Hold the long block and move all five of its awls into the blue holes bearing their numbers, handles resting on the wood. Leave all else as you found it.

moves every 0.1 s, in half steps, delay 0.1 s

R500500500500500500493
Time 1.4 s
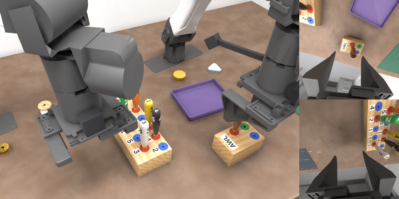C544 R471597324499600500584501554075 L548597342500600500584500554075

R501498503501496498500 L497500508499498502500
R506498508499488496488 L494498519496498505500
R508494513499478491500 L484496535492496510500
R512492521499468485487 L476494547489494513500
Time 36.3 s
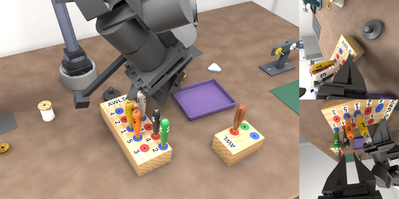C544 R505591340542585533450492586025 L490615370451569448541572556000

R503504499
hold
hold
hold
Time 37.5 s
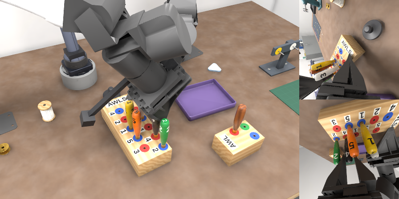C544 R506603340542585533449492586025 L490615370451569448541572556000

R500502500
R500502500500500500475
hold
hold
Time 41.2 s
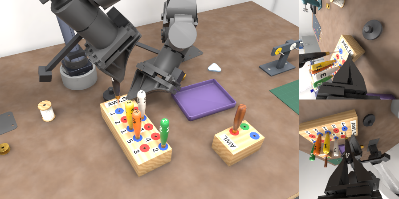C544 R484594358541585531449493586017 L490615370451569448541572556000

hold
hold
hold
hold
R501516498
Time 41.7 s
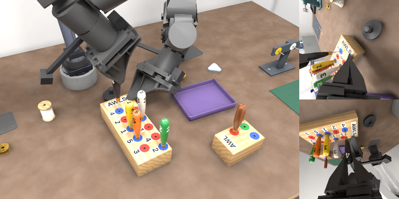C544 R484595358541585531449493586017 L490615370451569448541572556000

R501532498
R502538501
R502536501
R502530501
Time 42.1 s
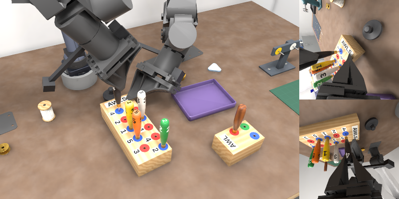C544 R485600358542585531449493586017 L490615370451569448541572556000

R500520500
R501512498
R500506500500498500510
R499504502500498500508
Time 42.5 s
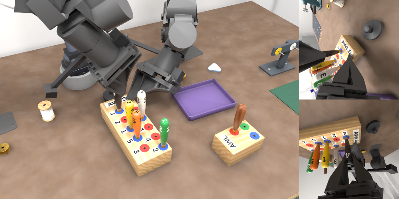C544 R485604358542585531450493586017 L490615370451569448541572556000

hold
hold
hold
hold
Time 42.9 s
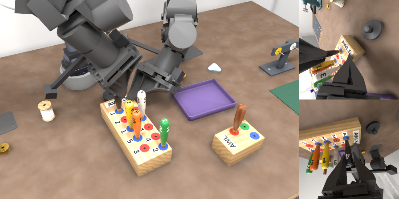C544 R484604358541585531449493586025 L490615370451569448541572556000

hold
hold
hold
hold
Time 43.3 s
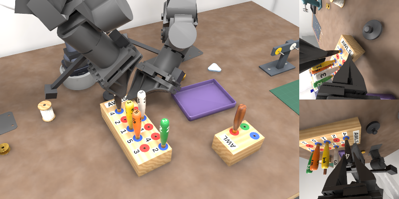C544 R484604358541586531449493586025 L490615370451569448541572556000

hold
hold
hold
hold
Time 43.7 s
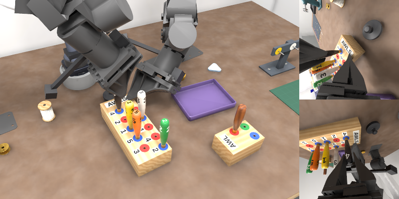C544 R484604358541586531449493586025 L490615370451569448541572556000

hold
hold
R502480501 L508516515509498492500
R502460501 L503494505503500499500
R503440499 L508474507500500500500
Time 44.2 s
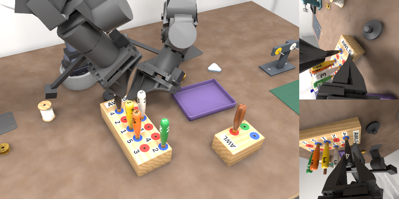C544 R484603358541585531449493586025 L490615370450569448541572556000

R497434497 L516456516
R487434489 L530442531
R475442479500500500520 L541434541503500499540
R463456471 L546438547502500501540
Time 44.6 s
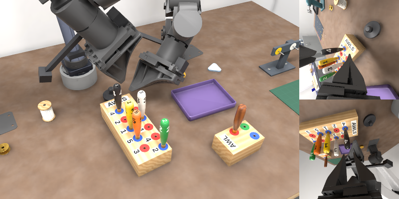C544 R484592357542585531449493586025 L493607372450569447541572556000

R456468468 L543446548500500500532
R456478473 L533460540
R463488479 L522474528
R477494488 L513486517
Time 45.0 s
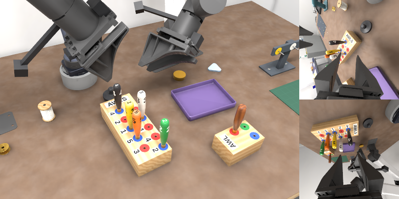C544 R477585352542585531449494586045 L500597381451569447541572556045

R489498494
hold
hold
R497500501
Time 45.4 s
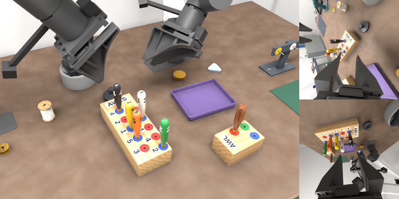C544 R474584350542585531449494586045 L502596383451569447541572556045

hold
hold
hold
hold
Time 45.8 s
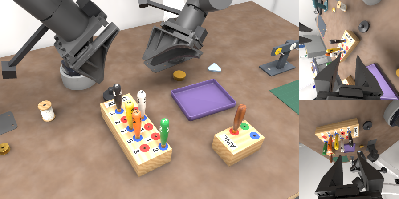C544 R474584350542585531449494586045 L502596383451569447541572556045

hold
hold
hold
hold
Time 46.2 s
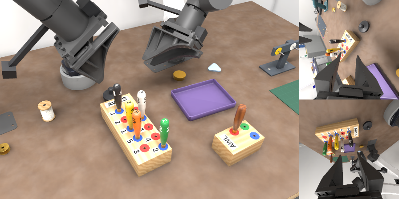C544 R474584350542585531449494586045 L502596383451569447541572556045

done
